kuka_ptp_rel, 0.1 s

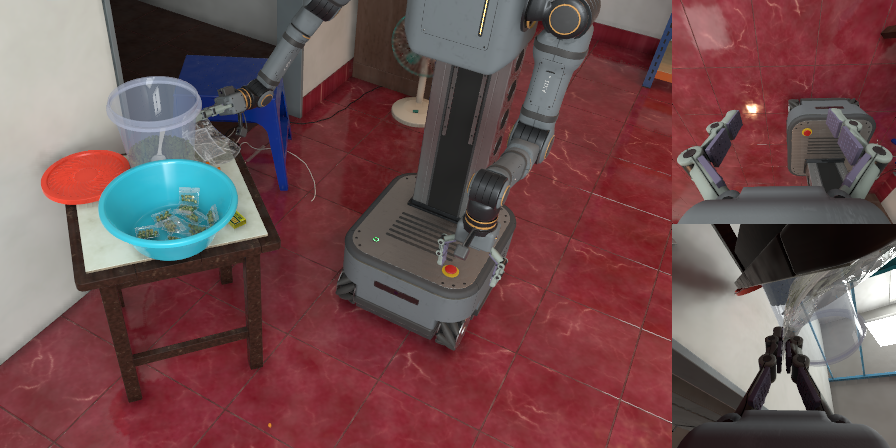R joints -40 46 61 -135 -64 44, 302 -610 561, 98 -21 7, 15 87 47, 1. L joints 1 0 106 0 -107 0, 422 216 534, 0 0 -100, 0 -100 0, 106. Torso joints 471. Camera 1461 429 1538, -67 -34 -66, -50 86 6

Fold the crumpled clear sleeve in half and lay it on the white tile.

R: PTP_REL {A1 0.12, A2 -0.12, A3 -0.07, A4 -0.78, A5 -0.76, A6 -3.71}
R: GRIP(0.3)
